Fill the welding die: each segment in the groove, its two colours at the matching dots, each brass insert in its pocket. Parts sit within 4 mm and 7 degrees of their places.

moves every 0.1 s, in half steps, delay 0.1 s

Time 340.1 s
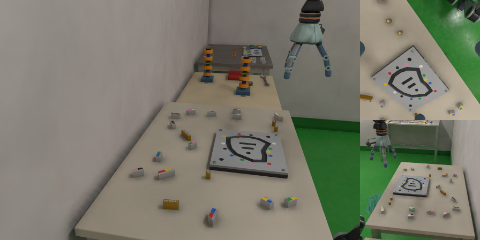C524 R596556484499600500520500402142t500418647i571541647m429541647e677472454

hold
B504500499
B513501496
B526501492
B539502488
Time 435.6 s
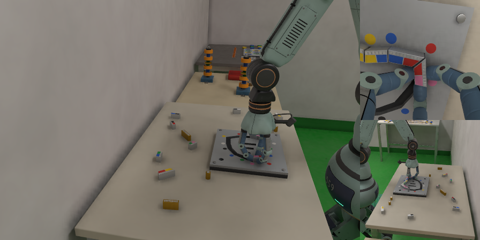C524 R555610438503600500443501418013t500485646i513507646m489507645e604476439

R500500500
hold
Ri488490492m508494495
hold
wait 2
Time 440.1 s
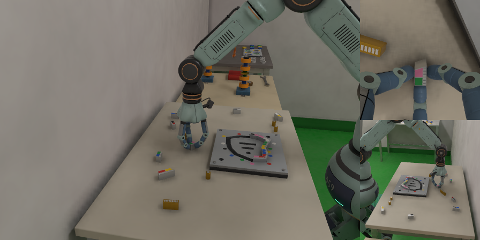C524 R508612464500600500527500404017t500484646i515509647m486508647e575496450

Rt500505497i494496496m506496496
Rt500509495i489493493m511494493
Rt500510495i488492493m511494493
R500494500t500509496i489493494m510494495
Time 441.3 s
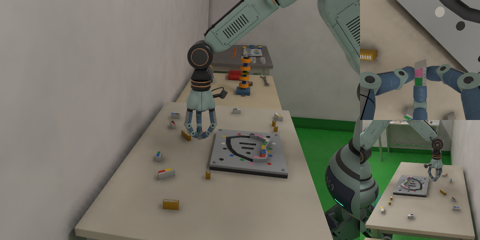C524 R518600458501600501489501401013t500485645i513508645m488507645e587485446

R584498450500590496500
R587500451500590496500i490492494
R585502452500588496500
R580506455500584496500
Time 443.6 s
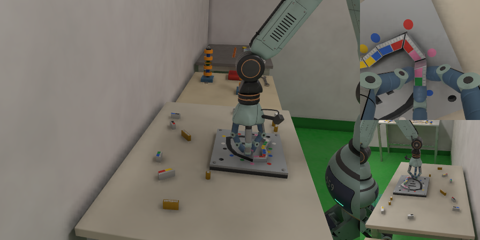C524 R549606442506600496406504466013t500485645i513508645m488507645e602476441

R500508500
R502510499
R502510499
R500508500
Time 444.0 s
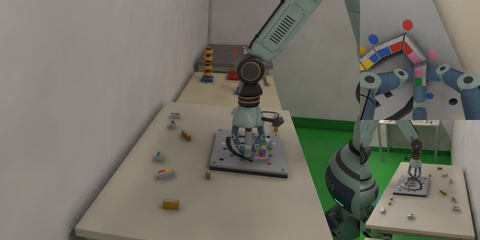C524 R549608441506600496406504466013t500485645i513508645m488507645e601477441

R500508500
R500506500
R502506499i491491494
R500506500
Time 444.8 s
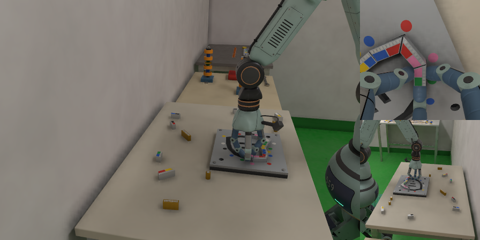C524 R549610441506600496406504466013t500485645i513507645m488506645e599478441

hold
hold
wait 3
Rt500505498i495495497m503498499
Rt500501500i499500500m501500500
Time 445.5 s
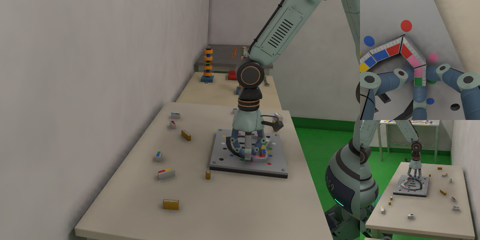C524 R549610441506600496406504466013t500485645i514507645m488507645e599478441

Rt500498500i502501500m498501500
Rt500496500i503502500m496502500
Rt500496500i504502500m496502500
Rt500497500
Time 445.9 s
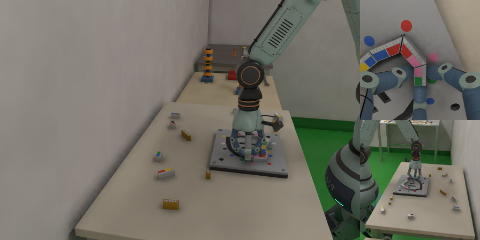C524 R549610441506600496406504466020t500481646i516509645m485508645e599478441

hold
hold
R500498500
R500494500
R500486500t500499500m498501500
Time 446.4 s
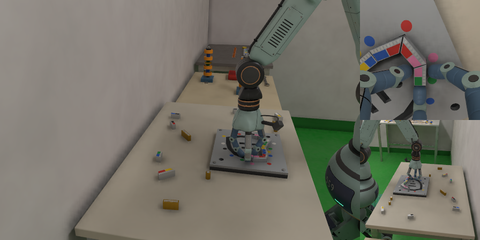C524 R549609441506600496406504466024t500480646i518510646m484509645e600478441

R498476501500498500500t500498501i502501501m497502501
R489466502500490500500i501501501
R475464501500478500500i501501501
R454470502500460500500
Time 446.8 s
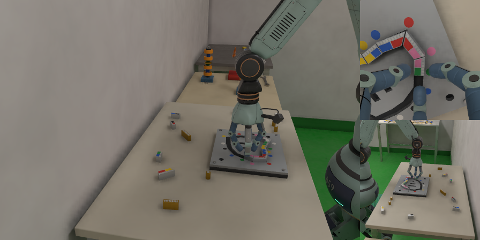C524 R548604442506600496408504461028t500478646i519511646m481511646e602476441

R434482503501438502500
R416492505501422502500
R406498504499414503500
R403502506499412503500
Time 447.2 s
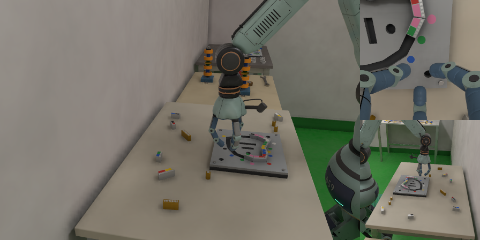C524 R533600442506600499437503423028t500478647i519511647m481511646e597479440

R403502506499408506500t500499500
R403502506499408506500
R403502506498410504500
R403506506498410504500
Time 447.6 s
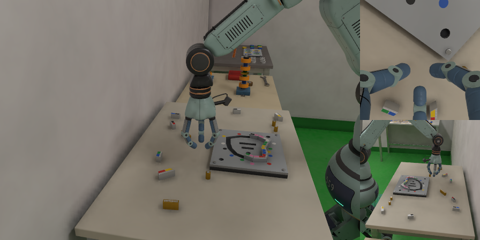C524 R512600444504600502499502400029t500477647i519511647m481511646e584488441

R403510506498410504500
R407514506498412504500
R416518505497420502500
R430516505497434502500
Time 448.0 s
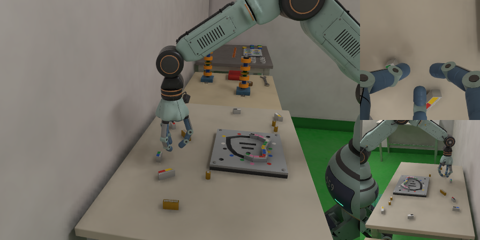C524 R489603445501600501566500425029t500477647i519511647m481511646e568504442

R451512504497454502500
R473508502499474503500
R488504500499488503500
hold
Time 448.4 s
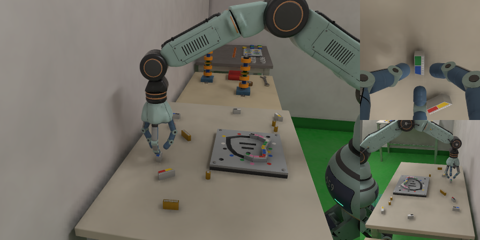C524 R482605445500600500582500442029t500477647i519511647m481511646e563510442

R500500500500500500500
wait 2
R502506499500502500500
R502514499
R501524497500504500500
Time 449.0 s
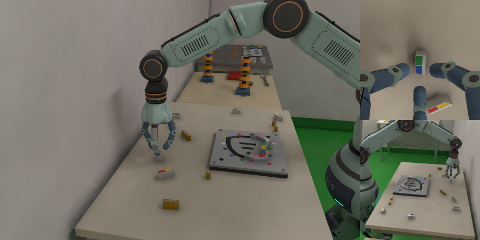C524 R482606445500600500581500442029t500477647i519511647m481511646e563510442

R499528498
R500526500
R501520502t500505500i496497500m503498501
R500510500
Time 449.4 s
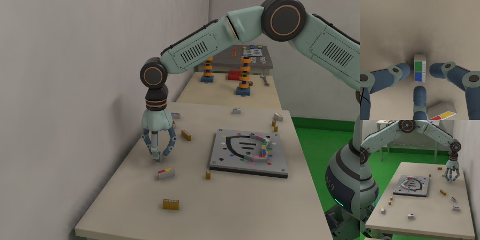C524 R482612445501600500580500441029t500477647i519511647m481511646e561513442

Rt500505500i495497500m504498500
Rt500505500i495497500m505497500
Rt500502500i497499499m503498499
Rt500505498i493496497m507496497
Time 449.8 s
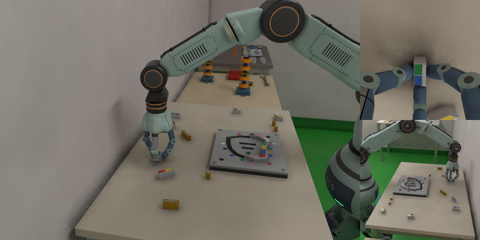C524 R482612445500600500580500441019t500483647i515508647m485509647e561513442

Rt500508495i489493493m511494493
Rt500510495i487492492m513493493
Rt500508496i490494494m509495495
R500496500t500506497i493495496m506497497
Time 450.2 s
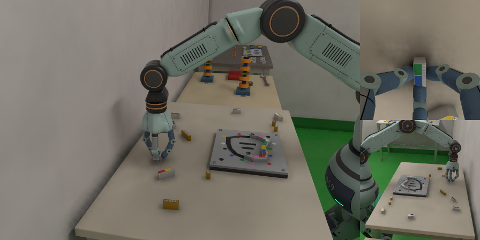C524 R482612445500600500580500441013t500485646i513507646m488507645e561513442

R500488500
R503472501501502502500
R504460500501504502500
R516456499500516500500
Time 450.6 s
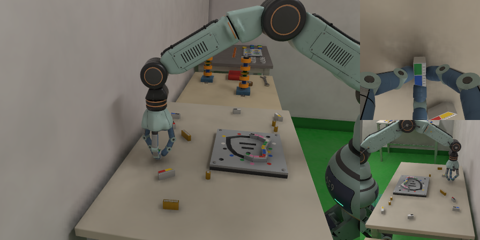C524 R483608445500600501580501440014t500484646i513508646m488507645e563510442

R531458500500532500500t500507497i491493495m507496497
R550470502502554499500t500508496i490492494m508495496
R569482502502572499500t500509496i489492493m510494495
R581492502502584499500
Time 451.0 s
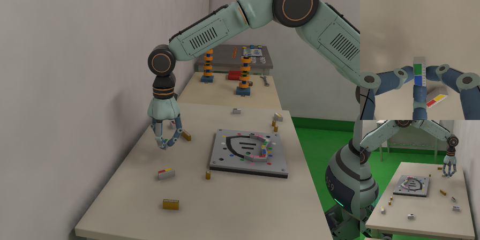C524 R491601445500600501558501418013t500484646i513507646m488507645e572499442

R585496501501590497500m509495495
R587498500502592496500
R588500502502594496500
R588500502501592497500
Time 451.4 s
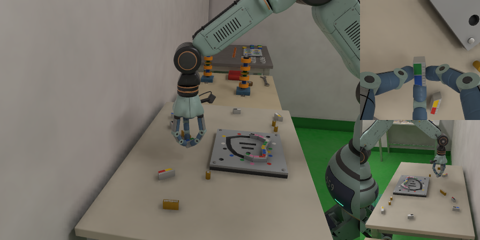C524 R509600445501600502495502400013t500484646i513507646m488506645e583488441

R588500502501594497500
R585500501500594496500
R585502501500592496500
R582504503501586497500
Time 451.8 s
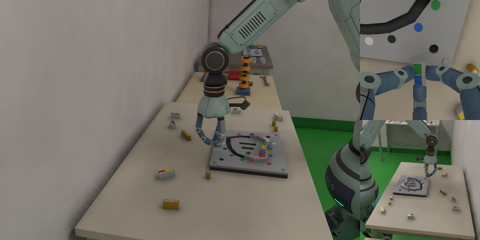C524 R526600446503600500438502421013t500484646i513507646m488506645e592482442

R572506503499576498500i489491493
R552510501499556498500
R533510501499536498500
R514508500499518498500
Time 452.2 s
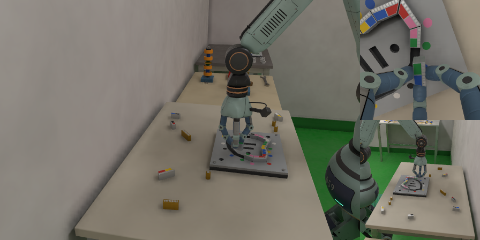C524 R542602446503600497405502469013t500484646i513507646m488506645e601477442

R506506501
R500504500
hold
hold
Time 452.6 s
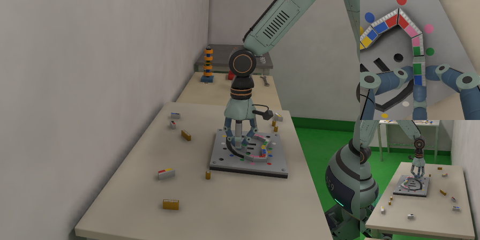C524 R543603446503600496404502474013t500484646i513507646m488506645e601477442

Rt500510495i490491493m508495496
hold
hold
hold
R499502503499500498500
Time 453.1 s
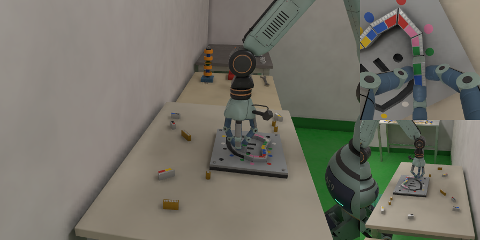C524 R543603446504600496404502474013t500484646i513507645m488506645e601477442

R498506504
R498508504
R498508501498498501500
R500508500
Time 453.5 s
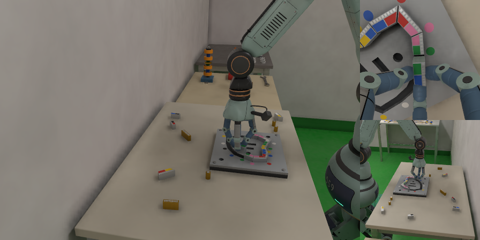C524 R543605447504600496404503473013t500484646i513507645m488506645e599478442

R500508500
R500506500
R502508499m507495496
R502510499
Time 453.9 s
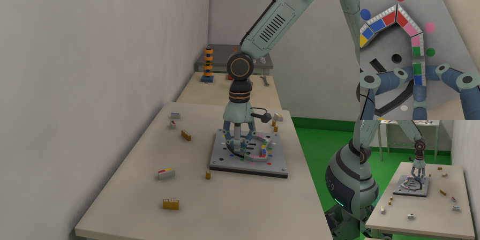C524 R543606447504600495404503473013t500484646i513507645m488506645e598479442

R502508499
R502506499
R502506499
R500508500
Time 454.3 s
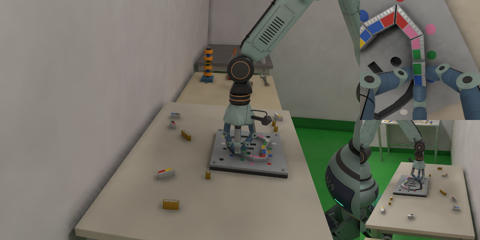C524 R543608447504600495404503473013t500484646i513507645m488506645e597479443

R500508500
R500508500t501511495m506495497
hold
R500502500
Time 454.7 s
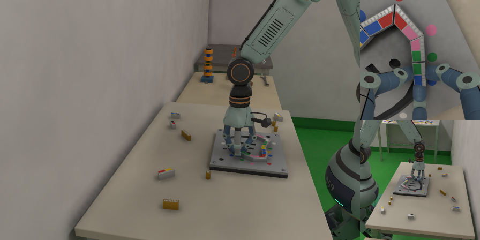C524 R543610447504600495404502473013t500485646i513507645m488506645e596480443

hold
hold
Rt501508496i492493495m504497497
Rt500503499i497498499m502499500
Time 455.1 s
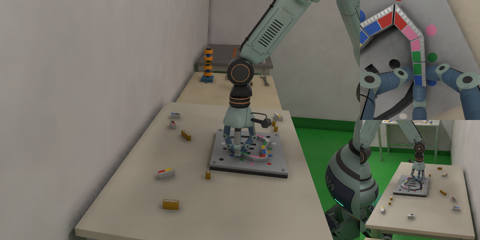C524 R543610447504600495404502473013t500484646i513507645m488506645e596480443

Rt500499500i501500500m499501500
Rt500497500i503501500m497501500
Rt500495500i504502500m496502500
Rt500493500i506503500m493504500
Rt500492501i506504501m494504501
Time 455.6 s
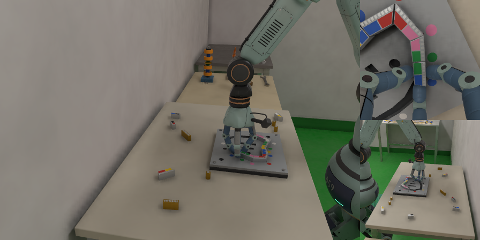C524 R543610447504600495404502473020t500481645i516508645m485508645e596480443

Rt500493501i506504501m495504501
Rt500495501i505504501m495504502
R500498500i503503501m497503502
R498492501t500504499i495498498m503500499
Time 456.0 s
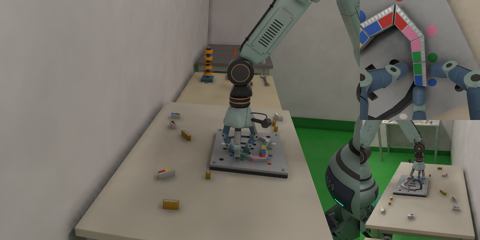C524 R543610447504600495404503473031t500474646i521512646m482509645e596480443

R498482501500502500500t500510497i488493495m509496496
R496472505500506500500t500509497i489493496m509495496
R490464518500516500500t500507497i490494496m509495496
R482466535502532499500t500496503i506504504m493504504
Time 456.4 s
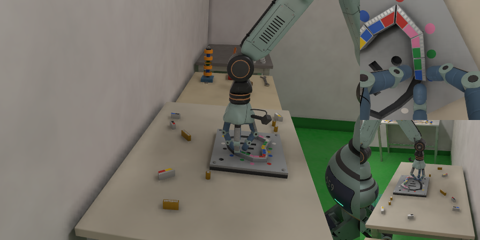C524 R543605448504600495403502476014t500482644i512507643m489506642e599478443

R469476559502556499500
R455488579503574501500t500495503
R449496593503586501500
R444498600503594501500m498501500
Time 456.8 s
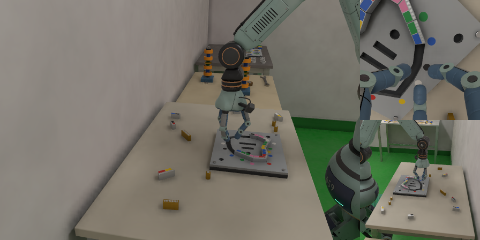C524 R535601462502600495402503521027t500478647i519511647m482511647e596480448

R444500600504596500500i501500500
R443500601504598500500
R444500600504596500500
R444500603504596500500
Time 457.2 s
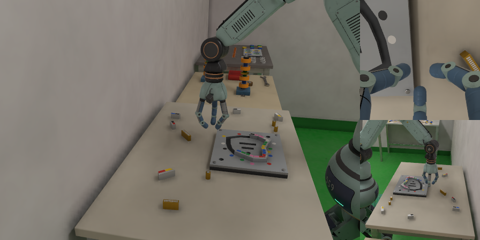C524 R524600481500600496433503574029t500478647i519511647m480511646e589485455

R444502603504596500500
R443504601504596500500
R443510601503596498500
R444514600503594498500
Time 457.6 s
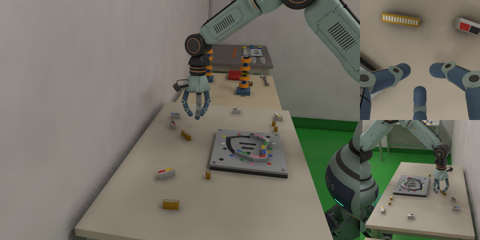C524 R511601506499600499508501600029t500478647i520511647m480511646e577500469

R447516594502588499500
R453518583502580499500
R466516559503558501500
R478510537503536501500
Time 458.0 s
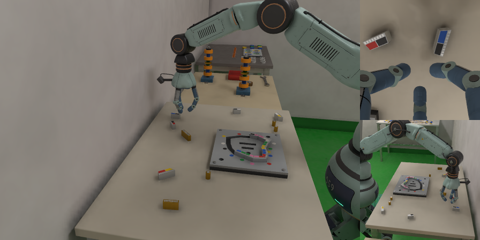C524 R500605525501600499565500576029t500478647i520511647m480511646e569517480

R488504519501518502500
hold
hold
R499500498502500499500
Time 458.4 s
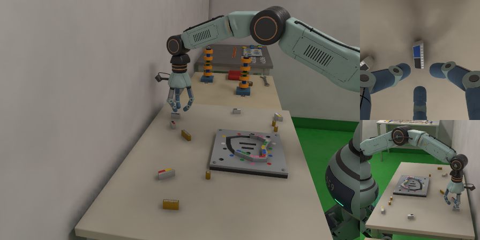C524 R498606529500600500574500568029t500478647i520511647m480511646e568520482

hold
R500500500500500500500
R500500500
R496506500500496500500
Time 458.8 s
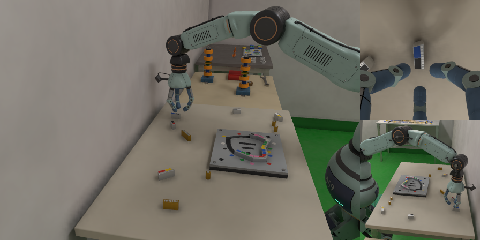C524 R498606529500600500574500567029t500478647i520511647m480511646e568520482

R491514501498494501500
R489524502498494501500
R492530503500494500500
R496526500
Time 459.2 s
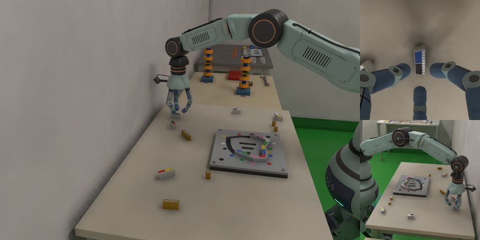C524 R496609529500600499571500570029t500478647i520511647m480511646e567525483

R498518501t500505500i495497500m504498500
R500512500
R500504500t500505500m504498500
Rt500505500i495497500m504498500
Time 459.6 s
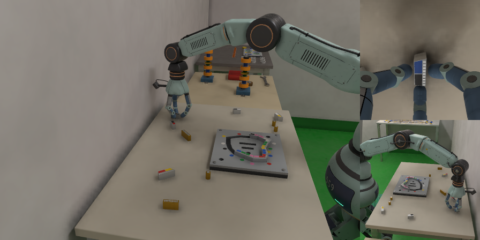C524 R496613529500600500570500571021t500482647i516509647m483510646e566526483

Rm504498500
Rt500502499i497498498m502499499
Rt500506497i492495495m506496496
Rt500510494i487492492m511494493
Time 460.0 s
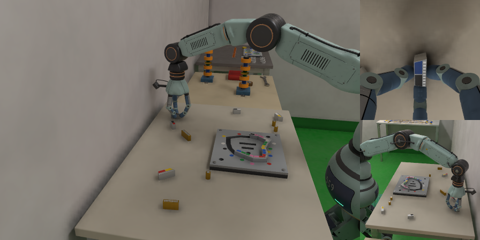C524 R496613529500600500570500571016t500484647i514508647m486508646e566526483

Rm511494494
R500494500t500506497i492495495m506497497
R500486500i492494495
R502472499501498502500
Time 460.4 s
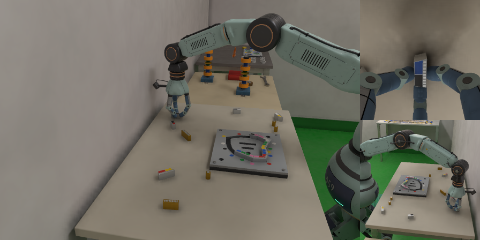C524 R496612529500600500570500571014t500485646i513508646m487507645e566525483

R504460495501494502500
R512454481500484500500
R520454464498470501500t500508496i491492495
R535468438498450501500t500509496i490490494m504498499
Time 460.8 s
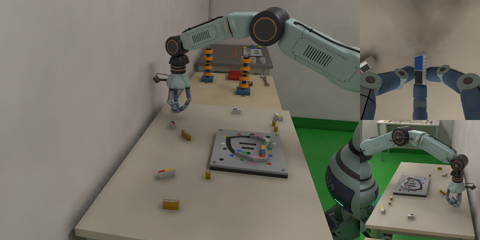C524 R497605527500600500566500575012t500485646i512509646m490506644e568520481

R552480416500432500500t500510495i490489493m504498498
R559490402501420502500m503499499
R561496394499414503500i491488493m502499499
R563500393497412502500
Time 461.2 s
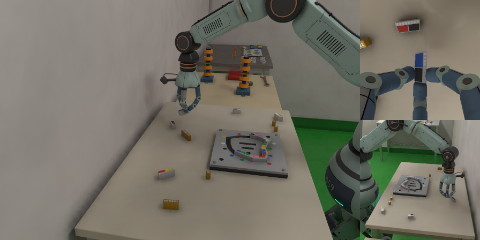C524 R507600511498600500524500597010t500485646i511509645m492505643e576501470

R565500392497410499500i492487493
R562500396497412499500
R563500393497410499500
R563500393496410500500i492486493m501500500
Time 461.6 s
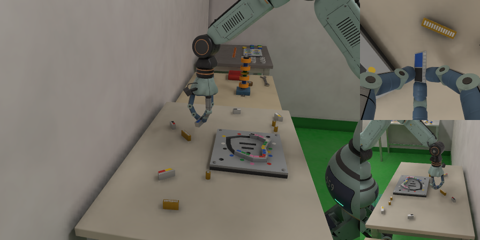C524 R522600485498600498452501588010t500485646i512508645m492505643e589485455

R562502396496412500500
R556506404497420499500
R550508413496426498500
R537508437496446498500m499500500
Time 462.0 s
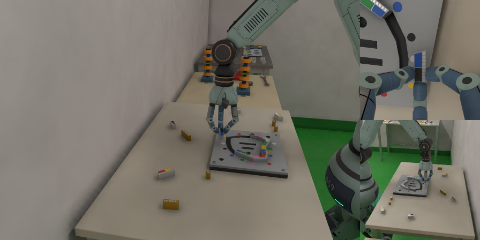C524 R534601465499600496413501549010t500485646i512508645m492505643e596480448

R524510459497466499500
R512508481499482498500
R503506493
Ri492488493m506496496
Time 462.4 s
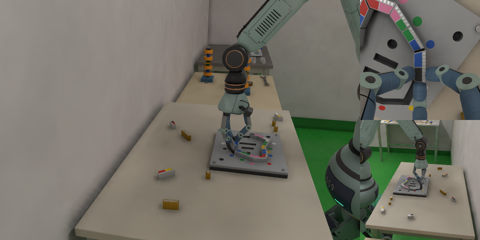C524 R540603455501600495402502521010t500485646i512508645m491505643e599478445

R500502500
Ri492487493m503499498
hold
hold
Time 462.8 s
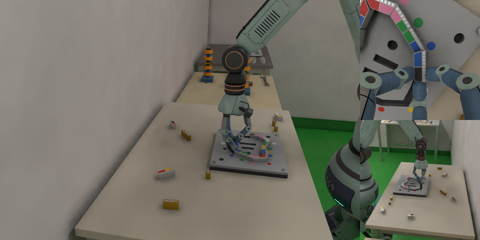C524 R540603455502600495402503521009t500485646i512508645m493504642e599478445

R492498503497500499500
R479494504494500499500
R448490511489500497500
R419488517481502495500
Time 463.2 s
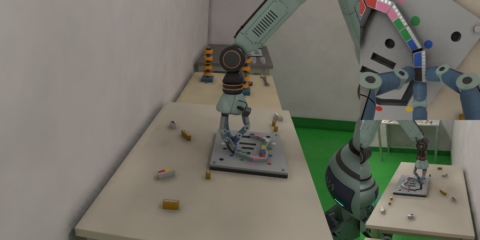C524 R536602456502600492402504521009t500485646i512508645m492504642e595480446

R396492522475502494500
R390500523475502494500
R409518521481502495500
R436534514485502498500
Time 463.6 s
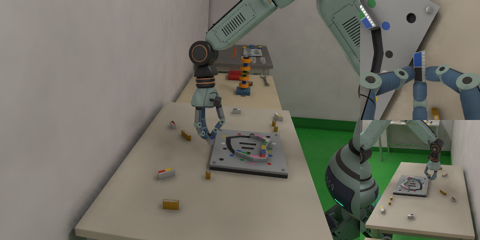C524 R515601460507597475403512521009t500485646i512508645m492504642e578494454

R466538507
R488532503498500501500
R498520501
R500508500
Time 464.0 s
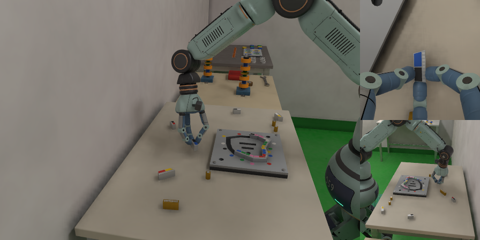C524 R509608461508595471403515521009t500485646i512508645m492504642e573500457

hold
hold
Ri492488494m501499500
R502502499
R502506499
